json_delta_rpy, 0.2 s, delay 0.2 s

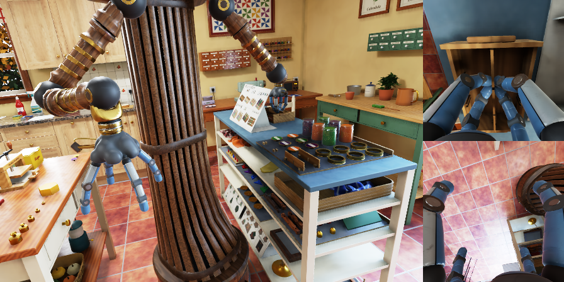R 376 -506 155, 0 0 -100, 0 100 0, 195, tips 0 -110 179, 109 0 179, 0 109 179, -109 0 179. L 4 853 68, 0 0 -100, 25 -97 0, 6, tips 0 12 178, 14 -1 178, 1 -14 179, -13 0 178. Base. Camera 1030 -733 505, -71 62 -33, 68 73 -9

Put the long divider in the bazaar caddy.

{"left": {"position": {"x": 0.2, "y": 0.2, "z": -9.9}, "grip": 0.00}}
